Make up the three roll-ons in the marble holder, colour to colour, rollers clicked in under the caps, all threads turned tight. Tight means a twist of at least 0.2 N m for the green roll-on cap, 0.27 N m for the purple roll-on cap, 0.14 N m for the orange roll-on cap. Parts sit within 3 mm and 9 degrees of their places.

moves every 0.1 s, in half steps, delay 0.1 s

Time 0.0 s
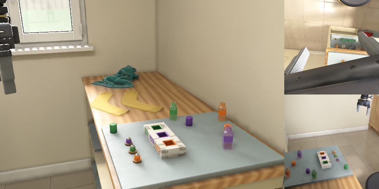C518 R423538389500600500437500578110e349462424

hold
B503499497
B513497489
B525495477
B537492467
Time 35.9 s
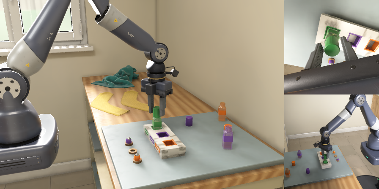C518 R510596488500600500576500434041e451480466

R498470498
R502444498500494500500
R512422492498464500500
R526412484496434502500
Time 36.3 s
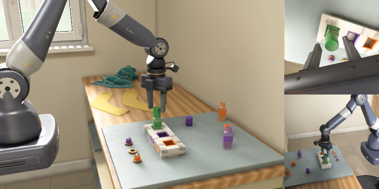C518 R510588488500600500579500439048e447476463

R552428470496418502500
R578456458496412502500
R592486453496410500500
R596506453494412498500
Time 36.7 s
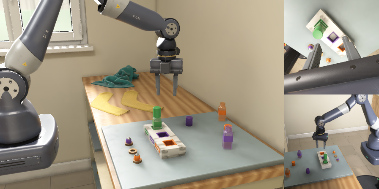C518 R521575482500600498599500488048e450478461

R596520453494412498500
R594528453496412498500
R592536453496410496500
R590540455496410496500
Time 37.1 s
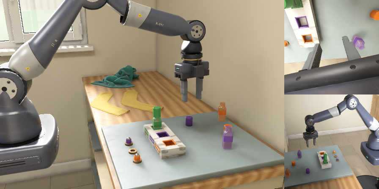C518 R545579471503600495581500558048e467493458

R590546459498410494500
R586548460498412494500
R568544468498426494500
R548538478498444496500
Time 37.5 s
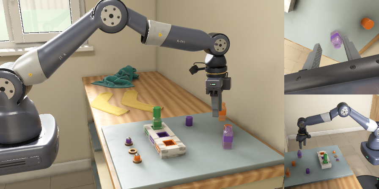C518 R562588464508600497535500594048e477506455

R524522490500468496500
R506506496500490498500
hold
hold
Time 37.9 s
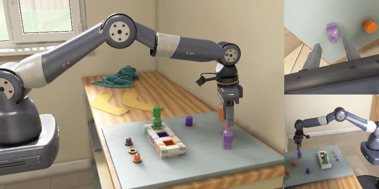C518 R569594461510599499509500600048e481515453

R500506504500504500500
R502516506
R502530506500502500500
R502538502
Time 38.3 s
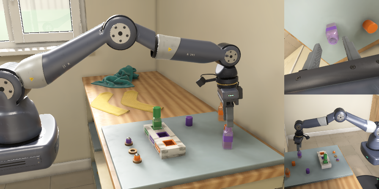C518 R569596462510599499511500599048e482517454

R500544500
R500542498
R500538498
R502532498
